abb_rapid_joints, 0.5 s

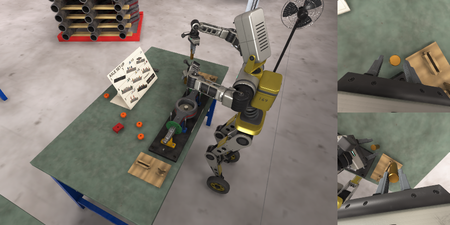R joints 93 45 -76 75 -92 106 -17, 525 -300 1065, 0 0 -100, 72 -69 0, 25. L joints 86 -11 -108 63 -110 49 47, 514 -184 889, 41 -33 -85, -63 -78 0, 56. Torso joints 425. Base. Camera 33 1084 1933, 30 -60 -74, -89 -46 1
T_ROB_R: MoveAbsJ [93.2,45.1,-76.3,74.9,-92.3,105.8,-16.6], vmax, fine, tool0;
T_ROB_R: g_MoveTo 25.3;
T_ROB_L: MoveAbsJ [85.5,-11.3,-107.6,63.1,-110.1,49.1,47.5], vmax, fine, tool0;
T_ROB_L: g_MoveTo 55.5;
Set_torso [424.6];
Set_base [0.0,0.0,0.0];

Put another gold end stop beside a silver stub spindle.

T_ROB_R: MoveAbsJ [93.3,45.1,-76.2,75.0,-92.3,106.0,-16.6], vmax, fine, tool0;
T_ROB_R: g_MoveTo 0.1;
T_ROB_L: MoveAbsJ [85.5,-11.3,-107.6,63.0,-110.1,49.1,47.3], vmax, fine, tool0;
T_ROB_L: g_MoveTo 0.0;
